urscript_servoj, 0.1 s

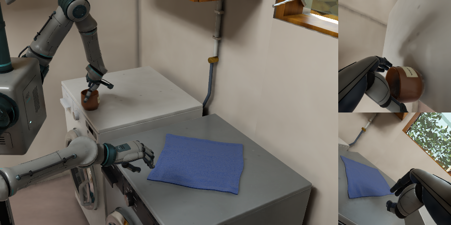R joints 46 90 123 138 30 28 -136, 499 -160 996, 42 25 -87, 76 42 49, 21, tips 15 29 122, 21 65 123, 4 65 123, -12 65 120, -28 67 108. L joints 148 2 -40 138 95 31 -76, 215 502 918, -47 6 -88, -13 -99 0, 93, tips 15 20 117, 21 -112 114, 4 -114 117, -12 -116 113, -28 -111 92. Torso joints 809. Camera 553 -1116 1693, 2 88 -47, 100 -1 3
servoj([0.8031, 1.5624, 2.1550, 2.4009, 0.5202, 0.4935, -2.3813]) # right
rq_move(199) # right
set_thumb([0.015, 0.029, 0.122]) # right
set_index([0.021, 0.065, 0.123]) # right
set_middle([0.004, 0.065, 0.123]) # right
set_ring([-0.012, 0.065, 0.120]) # right
set_little([-0.028, 0.067, 0.108]) # right
servoj([2.5891, 0.0342, -0.6928, 2.4133, 1.6506, 0.5439, -1.3219]) # left
rq_move(0) # left
set_thumb([0.015, 0.020, 0.117]) # left
set_index([0.021, -0.112, 0.114]) # left
set_middle([0.004, -0.114, 0.117]) # left
set_ring([-0.012, -0.116, 0.113]) # left
set_little([-0.028, -0.111, 0.092]) # left
set_torso([0.809])

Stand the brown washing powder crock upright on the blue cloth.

servoj([0.8042, 1.5647, 2.1561, 2.4018, 0.5252, 0.4924, -2.3831]) # right
set_middle([0.004, 0.064, 0.123]) # right
servoj([2.5447, 0.0411, -0.6834, 2.4039, 1.6240, 0.5239, -1.2576]) # left
set_thumb([0.015, 0.025, 0.115]) # left
set_index([0.021, -0.110, 0.116]) # left
set_middle([0.004, -0.112, 0.119]) # left
set_ring([-0.012, -0.112, 0.115]) # left
set_little([-0.028, -0.108, 0.093]) # left
set_torso([0.808])
